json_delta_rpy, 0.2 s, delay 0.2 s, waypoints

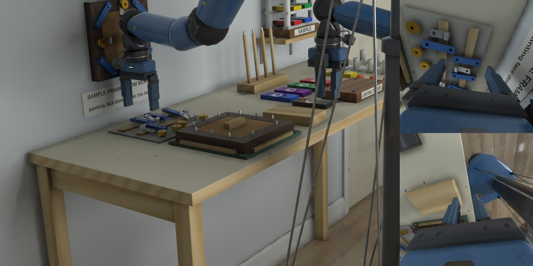R 239 -140 85, 0 0 -100, -99 -17 0, 32. L 628 193 68, 0 0 -100, 99 16 0, 92. Base. Camera -863 1221 500, 74 -61 -28, -65 -76 -6

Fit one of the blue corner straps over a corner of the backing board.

{"right": {"position": {"x": 0.3, "y": 0.0, "z": -0.1}}, "left": {"position": {"x": 4.3, "y": -0.4, "z": -36.0}}, "base": {"forward": -0.4, "left": 0.2, "turn_left": 0.0}}
